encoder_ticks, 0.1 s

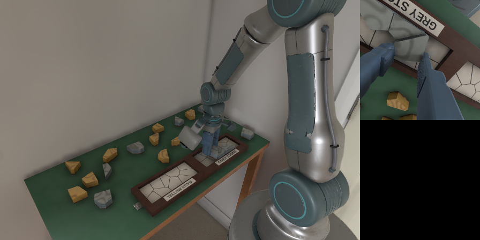R joints 29 16 134 0 30 -29, 358 -182 44, 0 0 -100, 1 100 0, 42. Torso joints 74. Base. Camera 98 477 643, 42 -72 -55, -84 -53 5
2380,2234,3568,2049,2391,1722,42,74,0,0,2048

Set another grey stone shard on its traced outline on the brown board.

2381,2246,3573,2048,2375,1721,35,74,0,0,2048
